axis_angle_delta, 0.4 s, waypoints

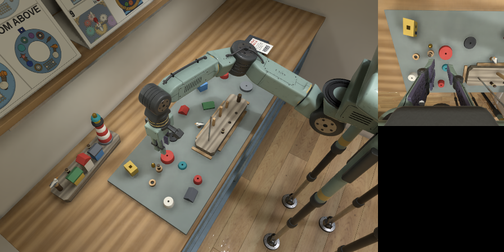R 670 365 154, -1 -1 -100, 0 -100 1, 28. Base. Camera 320 730 977, 32 -48 -82, -84 -54 -1

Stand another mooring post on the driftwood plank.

position: 0.5 3.8 -6.1; rotation: 0.59 -0.81 0.05 0.7
base: 0.0 0.0 0.0
